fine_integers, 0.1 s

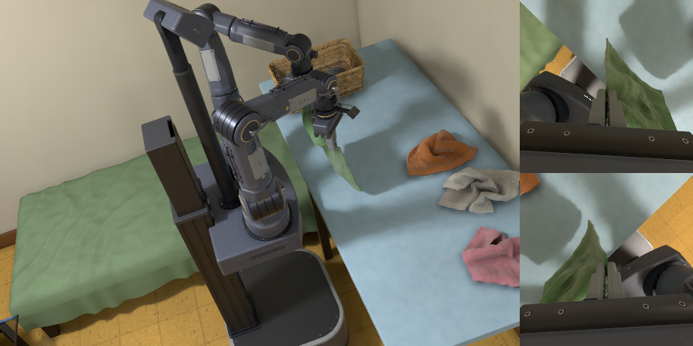R 314 -109 1087, 0 0 -100, -67 -74 1, 3. L 312 104 1085, 0 1 -100, 67 -75 -1, 3. Base. Camera 19 -1312 2201, 4 73 -68, 94 -25 -22
31417,-10898,108673,29273,-11240,-38,319,31242,10441,108495,-29286,-11171,39,325,0,0,0

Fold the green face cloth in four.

29485,-10969,107745,29273,-11232,-64,351,29416,10469,107638,-29277,-11166,73,393,-11,-15,-3
